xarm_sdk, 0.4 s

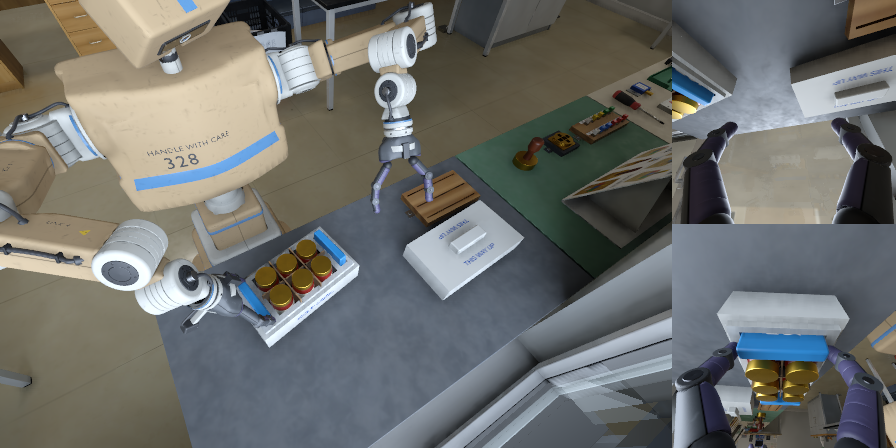R 443 -49 85, -8 41 -91, -98 -18 0, 97, tips 0 -58 146, 0 55 147. L 436 331 176, 55 -15 -82, 26 97 0, 111, tips 0 64 146, 0 -63 147. Base. Camera 750 -44 741, -49 31 -82, 51 86 2
right.set_servo_cartesian([442.8, -49.2, 85.2, 179.8, 24.6, -79.5])
right.set_gripper_position(652)
right.move_thumb(0.0, -58.3, 145.8)
right.move_index(0.0, 54.9, 146.9)
left.set_servo_cartesian([436.0, 331.5, 176.3, -179.9, 34.9, 165.1])
left.set_gripper_position(749)
left.move_thumb(0.0, 64.3, 145.9)
left.move_index(0.0, -63.5, 146.9)
base.move(0.0, 0.0, 0.0)

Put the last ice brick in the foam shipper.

right.set_servo_cartesian([442.8, -52.6, 120.1, 180.1, 24.2, -80.8])
right.set_gripper_position(736)
right.move_thumb(0.0, -62.9, 145.9)
right.move_index(0.0, 62.9, 147.0)
left.set_servo_cartesian([453.5, 353.9, 166.4, -179.9, 33.8, 167.8])
left.set_gripper_position(751)
left.move_thumb(0.0, 64.4, 146.0)
left.move_index(0.0, -63.7, 146.9)
base.move(0.1, 0.0, 0.0)
